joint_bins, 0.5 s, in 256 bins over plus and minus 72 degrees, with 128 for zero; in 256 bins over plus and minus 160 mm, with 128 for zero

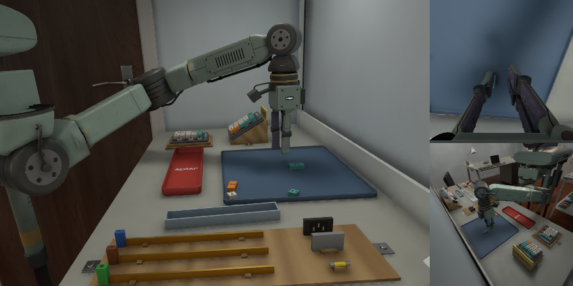R joints -55 105 77 81 76 105 148, 767 120 61, 0 0 -100, -3 100 0, 25. Torso joints 503. Base. Camera 561 -579 288, 5 96 -29, 100 -7 -6

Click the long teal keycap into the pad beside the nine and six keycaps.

137 126 131 120 131 127 140 53 128 128 128 128
